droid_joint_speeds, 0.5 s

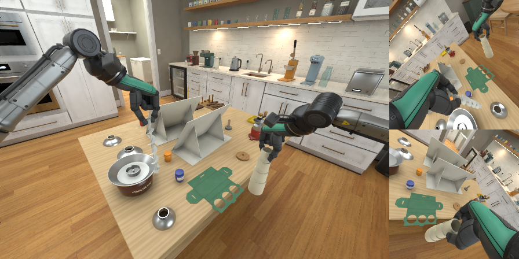R joints 89 82 -78 118 -110 67 -140, 482 -322 300, 0 1 -100, 100 0 0, 18, tips 15 24 124, 15 68 125, 6 45 63, -10 43 56, -22 42 50. L joints 83 26 -48 83 79 -88 -8, 549 46 418, 2 -1 -100, -53 85 -2, 1, tips 17 -35 124, 16 -58 125, 7 -44 67, -10 -42 59, -21 -40 54. Torso joints 297. Base. Camera 123 -15 618, 86 -15 -49, -17 -99 1

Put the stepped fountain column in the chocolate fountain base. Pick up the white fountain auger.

[0.00, 0.00, 0.00, 0.01, 0.00, 0.00, 0.00, 0.98, 0.000, 0.000, 0.000, 0.000, 0.000, 0.000, 0.000, 0.000, 0.000, 0.000, 0.000, 0.000, 0.000, 0.000, 0.000, 0.00, 0.00, 0.00, 0.01, 0.00, 0.00, 0.00, 1.00, 0.000, 0.000, 0.000, 0.000, 0.000, 0.000, 0.000, 0.000, 0.000, 0.000, 0.000, 0.000, 0.000, 0.000, 0.000, 0.000, 0.018, 0.269, -0.324]
